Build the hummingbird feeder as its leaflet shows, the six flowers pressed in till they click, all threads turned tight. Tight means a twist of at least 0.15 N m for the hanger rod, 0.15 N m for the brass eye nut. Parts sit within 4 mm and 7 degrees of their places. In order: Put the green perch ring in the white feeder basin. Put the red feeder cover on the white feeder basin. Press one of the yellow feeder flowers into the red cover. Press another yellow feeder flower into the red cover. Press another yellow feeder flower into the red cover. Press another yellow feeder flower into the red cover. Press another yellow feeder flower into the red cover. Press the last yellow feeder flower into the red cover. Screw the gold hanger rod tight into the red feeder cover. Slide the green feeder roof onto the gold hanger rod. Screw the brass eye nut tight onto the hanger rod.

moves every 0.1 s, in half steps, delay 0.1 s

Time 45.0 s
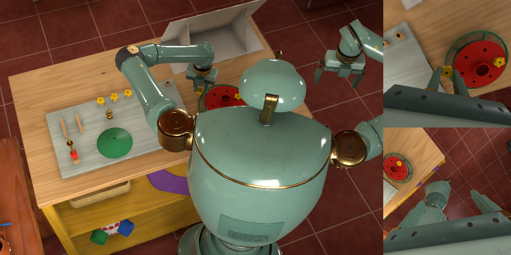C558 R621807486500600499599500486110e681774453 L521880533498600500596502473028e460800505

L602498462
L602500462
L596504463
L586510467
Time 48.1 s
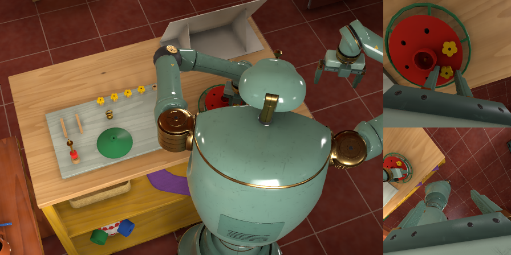C558 R621807486500600499599500486110e681774453 L551891522498600500596502473037e486808512

hold
hold
hold
hold
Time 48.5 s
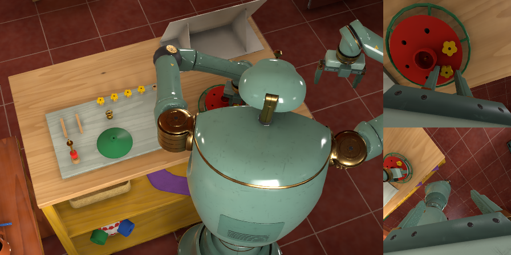C558 R621807486500600499599500486110e681774453 L551891522498600500596502473037e486807512

L498480498
L494464500
L469460508
L439468517
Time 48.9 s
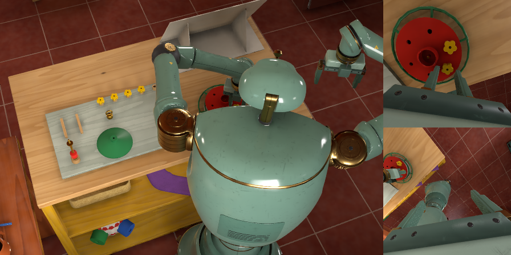C558 R621807486500600499599500486110e681774453 L549885523498600500596502473037e483804512

L413480521
L401492522500500500503
L396500524
L396500526
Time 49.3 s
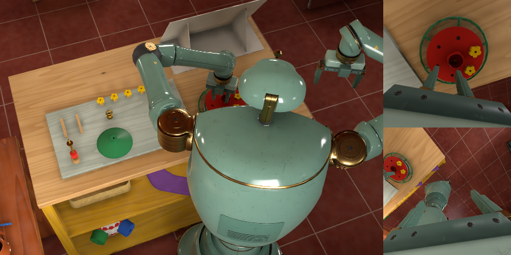C558 R621807486500600499599500486110e681774453 L529883528499600500596501473040e465801507

L396500526
L396500526
L398500526502500502500
L398500526
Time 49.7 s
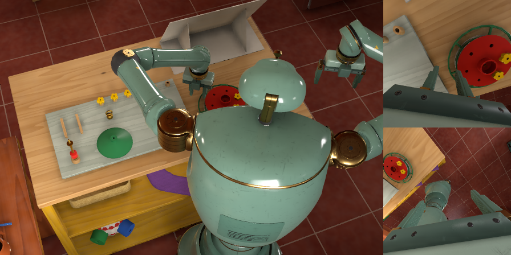C558 R621807486500600499599500486110e681774453 L508883533499600500596501473040e450801499

L396500526
L396500526
L396500526
L396500526500498502503e464494464
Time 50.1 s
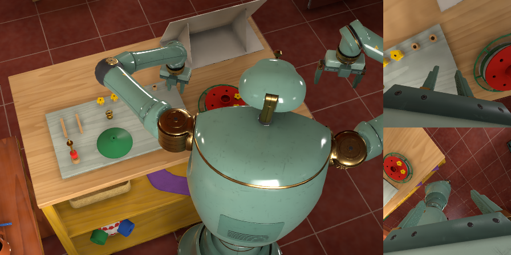C558 R621807486500600499599500486110e681774453 L483883539499600500596501473042e439801490

L396500526e470494468
L398500526502500502500e474496470
L402506524
L413512523
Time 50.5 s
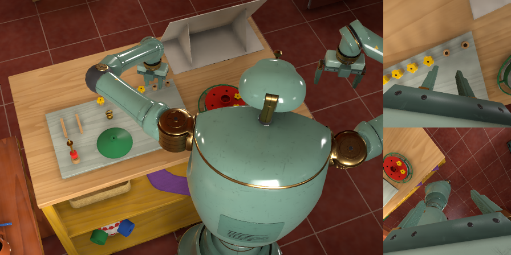C558 R621807486500600499599500486110e681773453 L465883543498600500596502473043e434801484

L441524515
L471530508
L492522502
L498508500
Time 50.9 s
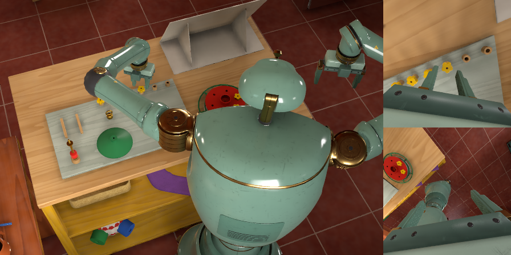C558 R621807486500600499599500486110e681773453 L456889546498600500596502473043e434803484

hold
hold
L502510498
L504518498
L504522498
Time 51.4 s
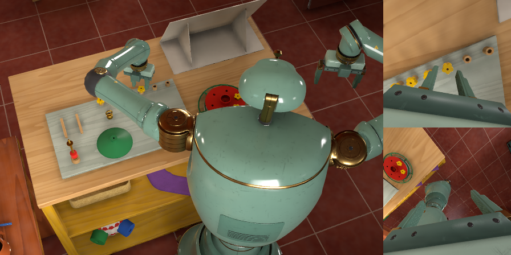C558 R621807486500600499599500486110e681773453 L456890545498600500596502473043e434804484

L502520500
L500514498
hold
hold
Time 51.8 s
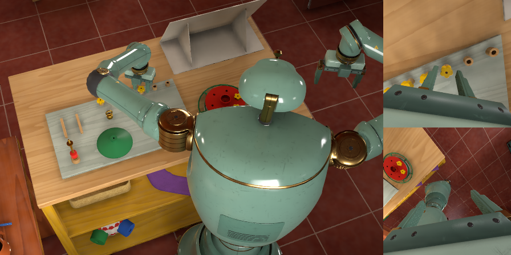C558 R621807486500600499599500486110e681773453 L457894545498600500596502473043e435806485

L500498500500498500460
L500498500500498500460
L500498500500500500472
hold
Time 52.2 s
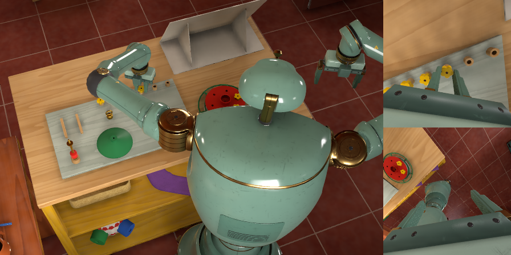C558 R621807486500600499599500486110e681773453 L457894545498600500596502474028e435806485

hold
hold
L500480500
L504458498
L522438495
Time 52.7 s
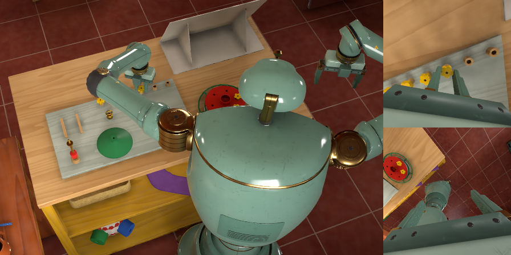C558 R621807486500600499599500486110e681773453 L457891545498600500597502474028e434804484

L543434490
L573454486
L597480481e519486523
L609496482e532492538
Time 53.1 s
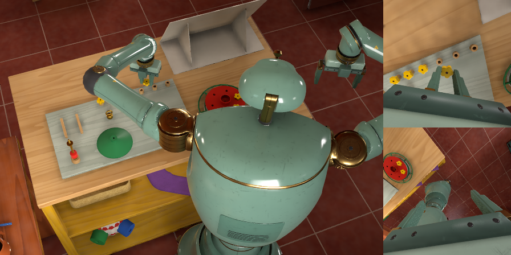C558 R621807486500600499599500486110e681773453 L468881543498600500597502474028e435800486

L609498484500500498500e540494542
L609500490
L611498494
L610500498498502498500
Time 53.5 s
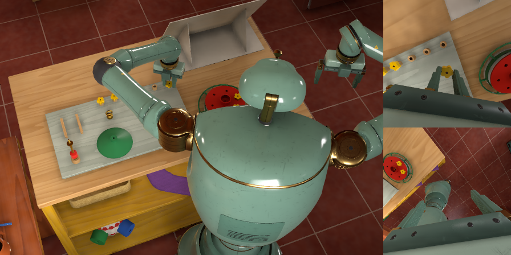C558 R621807486500600499599500486110e681773453 L491880541498600501597502474028e445799495

L610498504
L610500506
L610500504
L610498504
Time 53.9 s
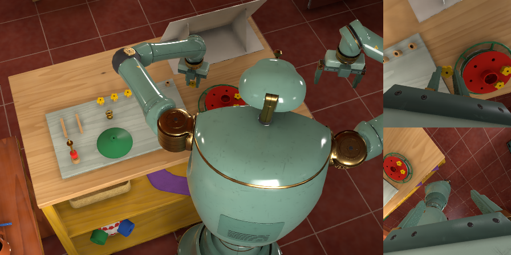C558 R621807486500600499599499486110e681773453 L514881542498600500596502473028e461800505

L608498506
L604504506
L594512505
L564522504
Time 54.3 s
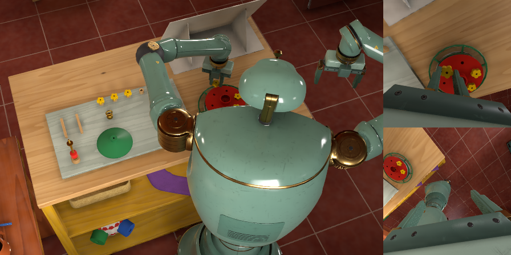C558 R621807486500600499599500486110e681773453 L536881544498600500596502473028e479803511

L534528502
L510522501
hold
hold
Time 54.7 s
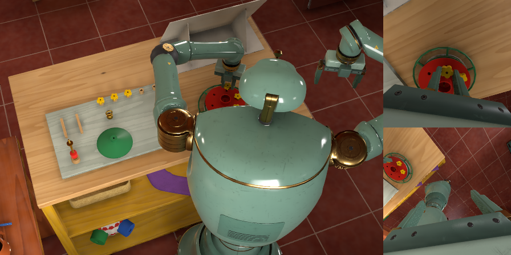C558 R621807486500600499599500486110e681773453 L543886544498600500596502473028e484806511

hold
L500506498
L498514496
L498520496
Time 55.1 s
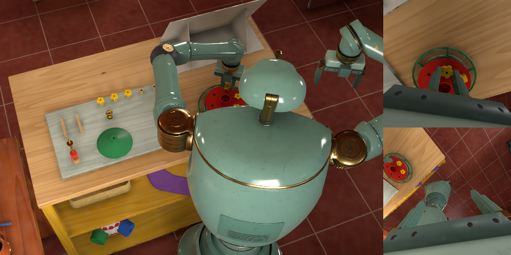C558 R621807486500600499599500486110e681773453 L543887544498600501596502473028e484807511

L498518498
L500510498
hold
hold
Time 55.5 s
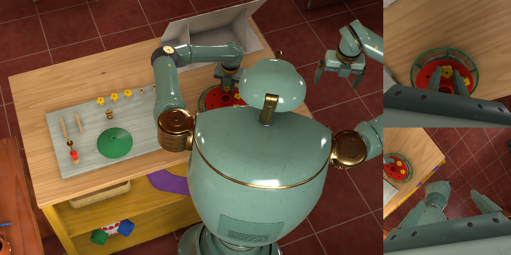C558 R621807486500600499599500486110e681773453 L543890544498600501596502473028e484808511

hold
L500508500e504500500
L500518500e506504500
L500520500
L498522498
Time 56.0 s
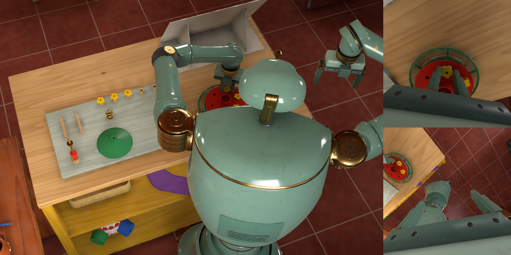C558 R621807486500600500599500486110e681774453 L543891544498600501596502473028e485808511

L500522498
hold
hold
L498512498
L498502498498500500510
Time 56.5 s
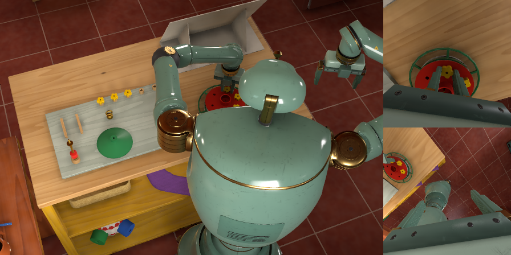C558 R621807486500600500599500486110e681774453 L543891544498600501596502473028e485808511

L500500498498500500509
hold
hold
hold
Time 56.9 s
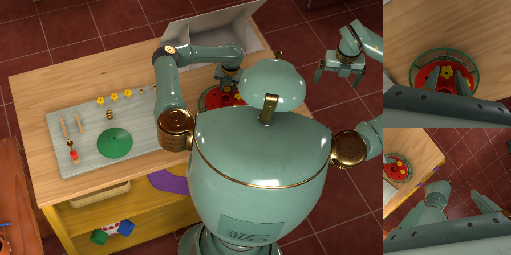C558 R621807486500600499599500486110e681774453 L543891544498600500596502473037e485808511

hold
L498480500
L492460500
L466456500
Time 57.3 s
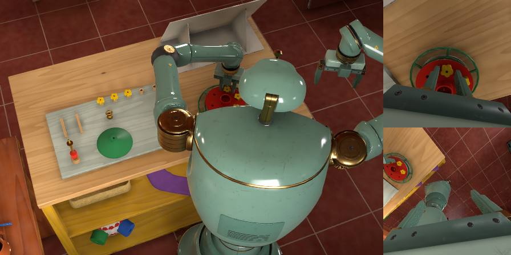C558 R621807486500600499599500486110e681774453 L542887544498600501596502473037e483806512

L436468496
L408484497
L396494496500500500503
L392500496
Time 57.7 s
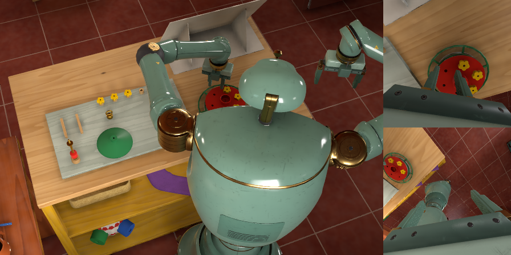C558 R621807486500600499599500486110e681774453 L525883543499600501596502473040e468802508

L392500498
L390500498
L390500496
L392500496
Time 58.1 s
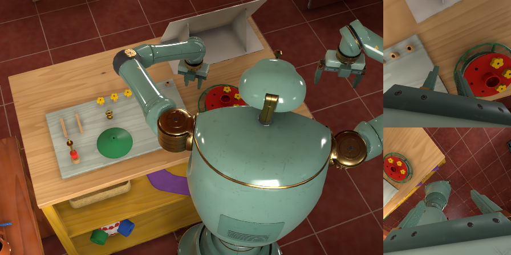C558 R621807486500600499599500486110e681774453 L502883542499600500596501473040e451802499

L392498498
L392498498e444490455
L392500498500498502500
L392500498
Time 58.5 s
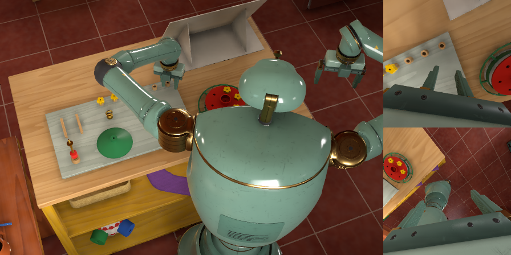C558 R621807486500600499599500486110e681774453 L480883542499600500596501473040e438801490

L392500498500500502503
L392500498
L392500498
L396504496
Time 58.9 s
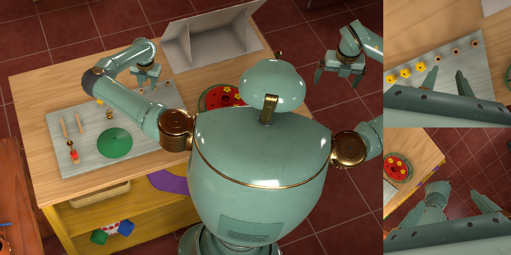C558 R621807486500600499599500486110e681774453 L457883541499600500596501473043e430801480

L408512497
L436524498
L468530500
L490522499
